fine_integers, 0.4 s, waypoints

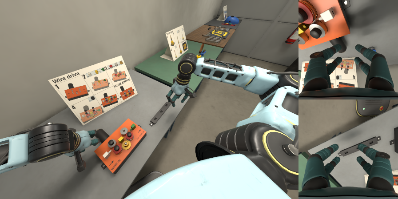R 372 -349 151, 0 0 -100, 1 100 0, 44, tips 18 -30 131, 19 30 131, -19 30 131, -19 -29 131. L 379 126 127, 34 1 -94, -4 100 -1, 31, tips 18 24 131, 19 -24 131, -19 -24 131, -19 24 131. Base. Camera 122 -39 573, 58 -32 -75, -48 -88 0
37181,-34935,15091,168,31406,31,4407,1838,-3009,13085,1857,3018,13088,-1857,3004,13109,-1857,-2938,13059,37917,12560,12714,-633,27903,6,3143,1813,2400,13123,1857,-2363,13121,-1857,-2394,13117,-1857,2400,13092,0,0,0

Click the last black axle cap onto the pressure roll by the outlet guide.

37206,-34930,15101,170,31408,8,4454,1838,-2992,13083,1857,3070,13090,-1857,2933,13025,-1857,-2923,13049,39527,19660,11714,4259,27588,-750,3034,1858,2357,13076,1857,-2378,13120,-1857,-2350,13122,-1857,2298,13080,24,-28,-1
